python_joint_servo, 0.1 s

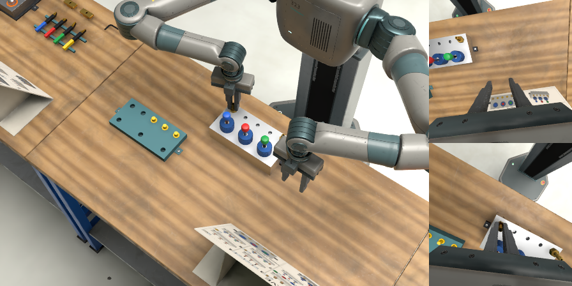R joints 87 32 -93 139 -94 89 -93, 384 -106 87, 0 0 -100, -34 94 0, 12. L joints 107 47 -96 112 -78 91 -115, 552 241 212, 0 0 -100, 0 100 0, 48. Torso joints 738. Base. Camera 1227 569 1701, -37 -34 -86, -62 78 -4
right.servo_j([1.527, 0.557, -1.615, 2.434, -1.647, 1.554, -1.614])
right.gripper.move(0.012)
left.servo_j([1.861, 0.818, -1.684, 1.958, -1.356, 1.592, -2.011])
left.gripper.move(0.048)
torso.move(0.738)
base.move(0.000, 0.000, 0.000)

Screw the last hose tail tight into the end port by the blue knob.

right.servo_j([1.519, 0.561, -1.600, 2.437, -1.644, 1.564, -0.979])
right.gripper.move(0.007)
left.servo_j([1.864, 0.817, -1.683, 1.958, -1.353, 1.595, -2.011])
torso.move(0.737)
